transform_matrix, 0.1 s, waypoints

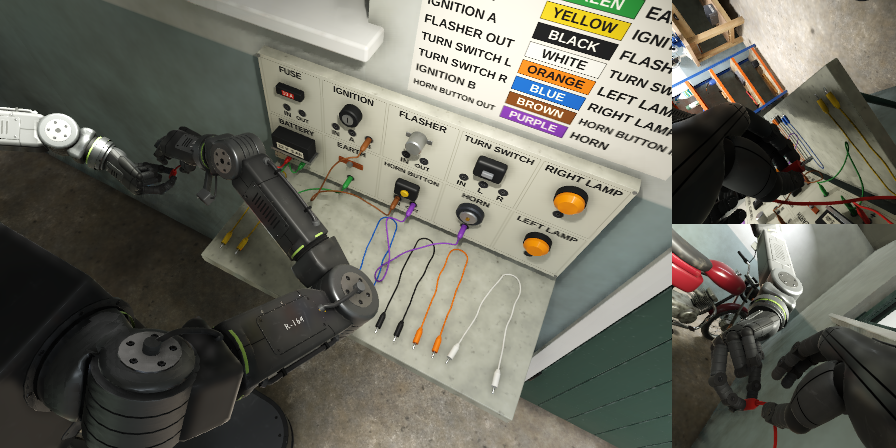R 421 130 215, 8 50 -86, -10 87 49, 22, tips 13 22 104, 20 57 105, 6 57 105, -8 34 55, -18 33 50. L 417 163 161, 76 -51 -40, 63 72 30, 7, tips 13 -28 105, 20 -47 105, 5 -48 105, -8 -36 47, -19 -36 42. Base. Camera 85 -420 868, 47 27 -84, 48 -88 -1
right matrix: -0.992 -0.100 0.076 0.421 -0.049 0.865 0.499 0.130 -0.115 0.491 -0.863 0.215; gripper: 0.022; thumb: 0.013 0.022 0.104; index: 0.020 0.057 0.105; middle: 0.006 0.057 0.105; ring: -0.008 0.034 0.055; little: -0.018 0.033 0.050
left matrix: -0.134 0.630 0.765 0.417 0.476 0.718 -0.508 0.163 -0.869 0.296 -0.397 0.161; gripper: 0.007; thumb: 0.013 -0.028 0.105; index: 0.020 -0.047 0.105; middle: 0.005 -0.048 0.105; ring: -0.008 -0.036 0.047; little: -0.019 -0.036 0.042
base: 0.000 0.000 0.000

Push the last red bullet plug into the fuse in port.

right matrix: -0.992 -0.100 0.077 0.421 -0.049 0.865 0.499 0.136 -0.117 0.491 -0.863 0.204; thumb: 0.012 0.021 0.104; middle: 0.005 0.057 0.105; little: -0.017 0.033 0.049
left matrix: -0.138 0.630 0.765 0.417 0.476 0.719 -0.506 0.163 -0.869 0.294 -0.399 0.161; gripper: 0.000; thumb: 0.014 -0.041 0.101; index: 0.018 -0.039 0.102; middle: 0.005 -0.043 0.102; little: -0.018 -0.036 0.042
